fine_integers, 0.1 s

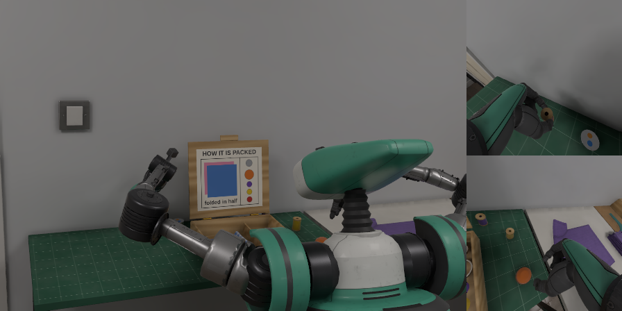R 532 -190 902, 1 25 -97, 69 -70 -17, 25, tips 15 19 125, 15 75 125, 6 44 74, -10 40 66, -21 39 59. L 749 334 855, 27 -32 -91, -63 -77 8, 12, tips 15 -27 124, 15 -64 125, 7 -43 68, -10 -40 59, -21 -41 54. Base. Camera -776 644 1502, 90 -34 -28, -33 -94 8
53211,-19029,90242,-26978,-10871,-1451,2523,1520,1913,12467,1504,7496,12542,588,4375,7393,-975,4018,6566,-2125,3866,5917,74861,33447,85485,27138,-9387,5484,1164,1536,-2697,12410,1522,-6375,12547,686,-4347,6771,-980,-4041,5944,-2106,-4054,5392,0,0,0

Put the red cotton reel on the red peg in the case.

53198,-19031,90261,-26983,-10872,-1456,2499,1533,1922,12469,1501,7444,12570,579,4388,7418,-992,4052,6543,-2098,3868,5932,73040,31917,86631,26163,-11283,5186,0,1578,-4069,12026,1723,-5032,12144,680,-4340,6653,-984,-4143,5725,-2096,-4047,5258,-1,-6,-3
